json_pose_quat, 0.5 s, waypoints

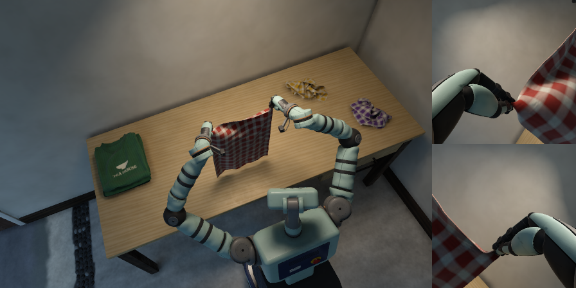R 571 -132 1302, 52 9 -85, 84 14 53, 0, tips 10 39 105, 18 40 105, 3 42 107. L 563 161 1302, 43 -19 -88, -81 35 -47, 0, tips 11 -38 104, 19 -42 105, 4 -37 105. Base. Camera -144 299 2394, 50 -11 -86, -36 -93 -9
{"right": {"position": [0.571, -0.132, 1.302], "rotation": [0.179, 0.621, 0.733, 0.211], "gripper": 0.000, "thumb": [0.010, 0.039, 0.105], "index": [0.018, 0.040, 0.105], "middle": [0.003, 0.042, 0.107]}, "left": {"position": [0.563, 0.161, 1.302], "rotation": [0.133, -0.532, 0.811, -0.202], "gripper": 0.000, "thumb": [0.011, -0.038, 0.104], "index": [0.019, -0.042, 0.105], "middle": [0.004, -0.037, 0.105]}, "base": [0.000, 0.000, 0.000]}

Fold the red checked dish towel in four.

{"right": {"position": [0.575, -0.132, 1.300], "rotation": [0.178, 0.621, 0.734, 0.210], "thumb": [0.017, 0.071, 0.088], "index": [0.015, 0.020, 0.093], "middle": [0.005, 0.028, 0.099]}, "left": {"position": [0.566, 0.161, 1.301], "rotation": [0.132, -0.532, 0.811, -0.202], "thumb": [0.017, -0.065, 0.088], "index": [0.015, -0.019, 0.093], "middle": [0.004, -0.028, 0.099]}, "base": [0.054, 0.002, 0.002]}
